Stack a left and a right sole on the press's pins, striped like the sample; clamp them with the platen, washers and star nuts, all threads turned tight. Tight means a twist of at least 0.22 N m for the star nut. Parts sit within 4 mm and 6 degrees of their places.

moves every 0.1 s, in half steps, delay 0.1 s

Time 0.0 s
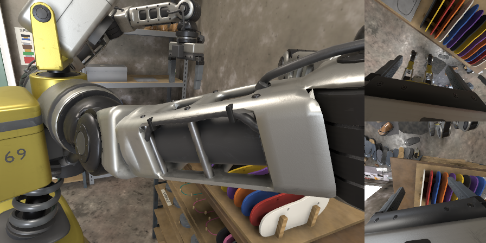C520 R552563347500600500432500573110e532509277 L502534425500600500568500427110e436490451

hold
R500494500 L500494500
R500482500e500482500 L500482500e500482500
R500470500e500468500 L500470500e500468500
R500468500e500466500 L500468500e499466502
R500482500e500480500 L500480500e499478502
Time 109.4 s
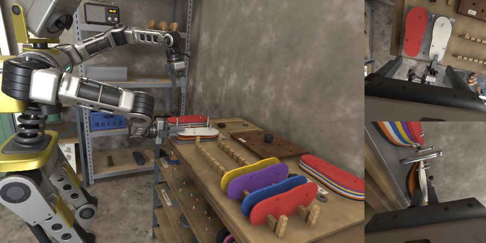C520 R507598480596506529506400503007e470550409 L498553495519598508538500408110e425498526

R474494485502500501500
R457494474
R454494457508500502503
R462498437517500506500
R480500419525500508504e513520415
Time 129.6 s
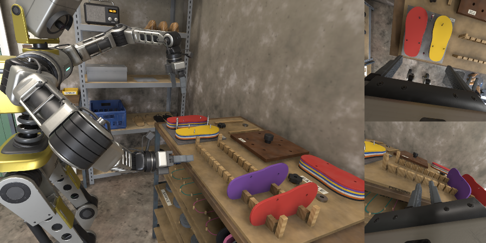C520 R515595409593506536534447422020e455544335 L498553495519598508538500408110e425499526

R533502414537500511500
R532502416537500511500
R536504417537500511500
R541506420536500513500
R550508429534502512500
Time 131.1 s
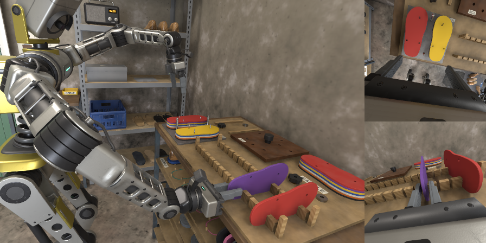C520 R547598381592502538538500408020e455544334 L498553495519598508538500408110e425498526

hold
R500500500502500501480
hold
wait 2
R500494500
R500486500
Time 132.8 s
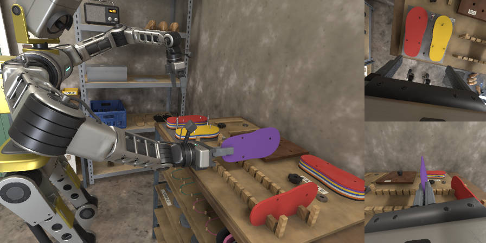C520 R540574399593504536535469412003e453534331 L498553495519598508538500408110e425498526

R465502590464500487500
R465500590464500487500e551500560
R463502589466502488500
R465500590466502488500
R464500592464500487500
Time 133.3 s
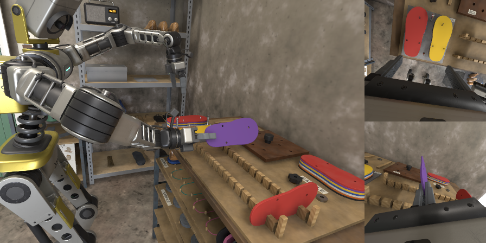C520 R530575423594504534529439426003e466535347 L498553495519598508538500408110e425498526

R465500590464500487500
R463500589466502488500e538502595
R463500589467502486500
R465502590465500485500
R465506590464500487500
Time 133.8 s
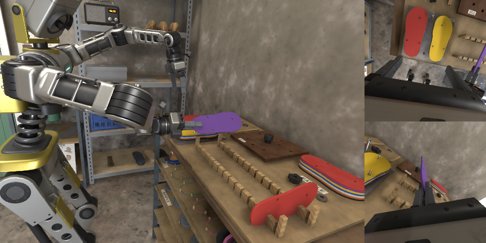C520 R520575448595503531519415450003e476537371 L498553495519598508538500408110e425498526

R465510590466502488500
R463514589466502488500
R466520583466500488500
R469528576466500488500e487512594
R475540561468502489500
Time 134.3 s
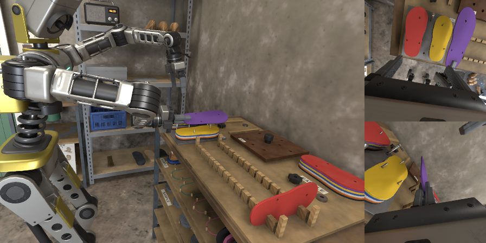C520 R511579471596501530508402480003e475540398 L498553495519598508538500408110e425498526

R482548542471502490500
R490546524478500494500
R497532512488498497500
R498518504495500497500
R499506502498500499500
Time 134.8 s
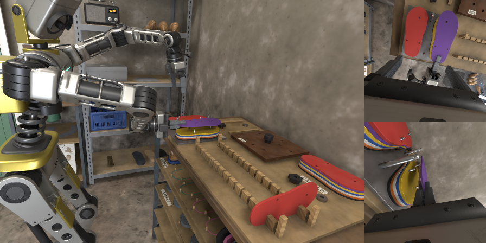C520 R508589479596501529500400500003e472546408 L498553495519598508538500408110e425498526

hold
hold
R498504499
R497506501
R499512502499500502500
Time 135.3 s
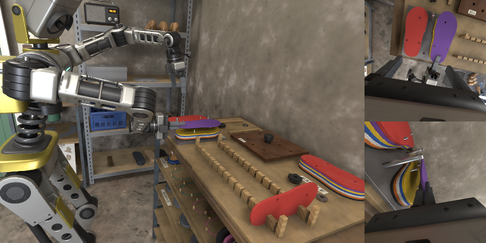C520 R508590480596501529500400501003e471546409 L498553495519598508538500408110e425498526

R499516502498500504500
R499516502497500505500
R500510500498500508500
R500504500498500508500
hold
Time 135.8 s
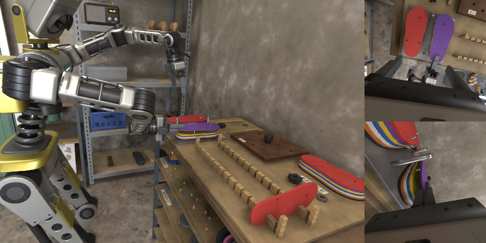C520 R507593480596506529505400502003e471547408 L498553495519598508538500408110e425498526

R500500500499500502500
hold
R500500500
hold
R500500500500500500510
R500500500500500500504
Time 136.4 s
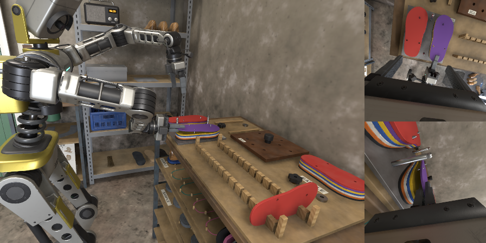C520 R507593480595508529507400503003e472547408 L498553495519598508538500408110e425498526

R498498499
R493498496500500500508
R484494492
R466494483
R454494471503500499503
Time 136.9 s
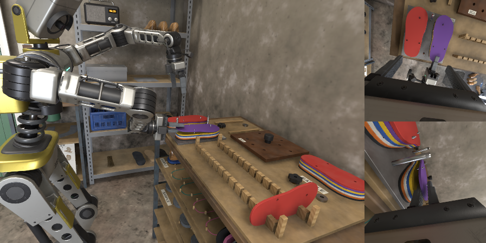C520 R506593479595508529507400503013e472546408 L498553495519598508538500408110e425498526

R457498452510500503500
R469500431519500507504
R487500413527500509500e514510418
R503500403531500509500e507526381
R520502401533502510500e497528365
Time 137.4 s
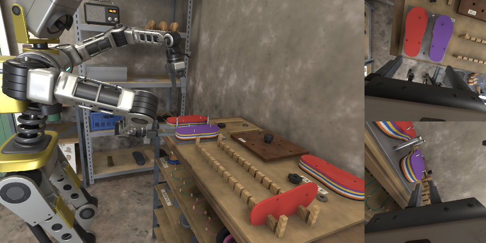C520 R497592462595508530512402487020e475549389 L498553495519598508538500408110e425498526

R531504400533502510500e485520363
R537504402533500510500e478502371
R539504401533500510500
R539504401533500510500
R539502401532500511500
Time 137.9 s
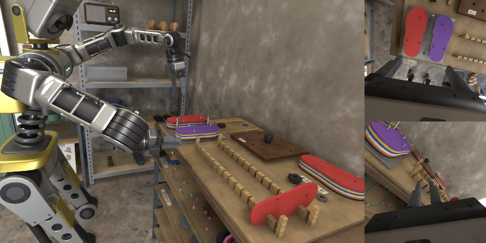C520 R505593435594508532521412458020e468549356 L498553495519598508538500408110e425499526

R539502401534500512500
R539502403535500510500e442484409
R539504401533500510500e441482420
R539504401532500511500
R541502402534500512500
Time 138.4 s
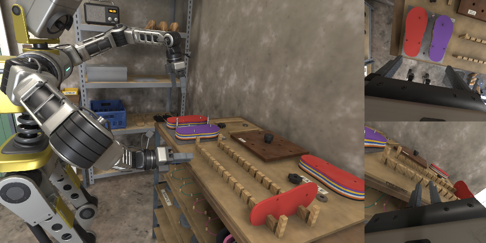C520 R516594408593507535530432433020e454543333 L498553495519598508538500408110e425498526

R541502402535500510500
R539504401533500510500
R537504402535500510500
R539504403534500512500
R539504401534500512500
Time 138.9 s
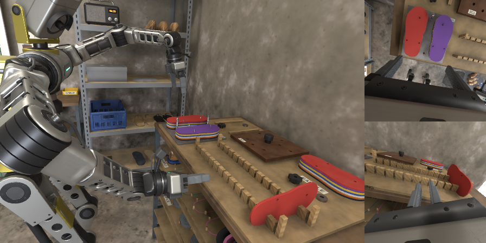C520 R525594384593505537535456417020e444539324 L498553495519598508538500408110e425498526

R542504405535502510500
R547506409535502510500
R555508420532500511500e522506513
R564512433530500510500
R570508461523500507500
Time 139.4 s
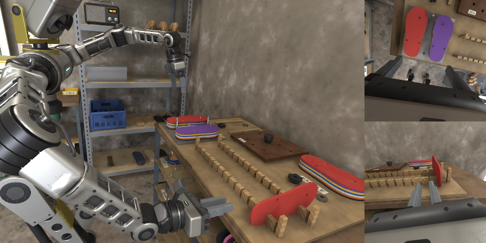C520 R539596358592503538538490408020e445540325 L498553495519598508539500408110e425499526

R567508486515500505500
R559504507
R548502515504502502500
R533502514
R520502510
